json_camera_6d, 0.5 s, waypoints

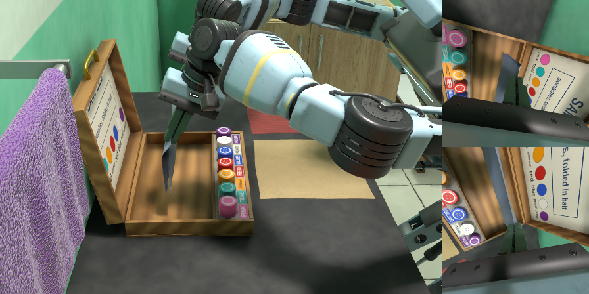R -93 -122 1127, -43 77 47, -90 -36 -24, 2. L -93 -22 969, -42 77 47, -91 -34 -25, 2. Base. Camera 680, 0 -85 -53
{"right": {"position": [-0.093, -0.122, 1.127], "rotation": [0.013, 0.529, -0.848, -0.903, -0.359, -0.238], "gripper": 0.002}, "left": {"position": [-0.093, -0.022, 0.969], "rotation": [0.029, 0.534, -0.845, -0.907, -0.340, -0.246], "gripper": 0.002}, "base": [0.000, 0.000, 0.000]}

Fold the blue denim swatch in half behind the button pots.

{"right": {"position": [-0.139, -0.101, 1.144], "rotation": [0.015, 0.528, -0.849, -0.883, -0.391, -0.259], "gripper": 0.004}, "left": {"position": [-0.139, 0.000, 0.985], "rotation": [0.037, 0.534, -0.845, -0.887, -0.372, -0.274], "gripper": 0.004}, "base": [0.000, 0.000, 0.000]}
